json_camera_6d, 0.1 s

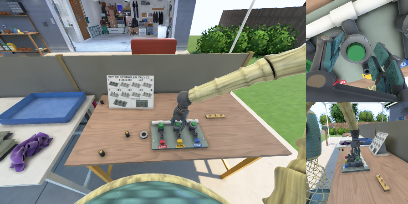R 173 158 712, 0 76 65, 81 39 -45, 61. Base. Head 0 41. Camera 665, 0 -76 -65
{"arm": {"position": [0.173, 0.158, 0.712], "rotation": [0.592, -0.525, 0.611, 0.806, 0.387, -0.448], "gripper": 0.061}, "base": [0.000, 0.000, 0.000], "head": [-0.007, 0.713]}

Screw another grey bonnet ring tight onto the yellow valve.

{"arm": {"position": [0.173, 0.158, 0.712], "rotation": [0.182, -0.642, 0.745, 0.983, 0.120, -0.137], "gripper": 0.061}, "base": [0.000, 0.000, 0.000], "head": [-0.007, 0.713]}
